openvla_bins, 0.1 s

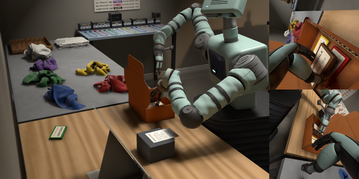R 139 -105 1738, -7 93 35, -11 34 -93, 50, tips 13 8 104, 18 71 105, 3 71 105. L 94 74 1521, -31 92 25, 35 36 -87, 50, tips 13 -8 104, 17 -70 105, 4 -71 106. Base. Camera 686, -2 -93 -37

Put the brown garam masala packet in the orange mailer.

128 128 128 128 128 128 160 128 128 128 128 128 128 128 128 128 128 133 130 128 128 128 114 128 128 128 128 128 128 128 128 128 128 128 128
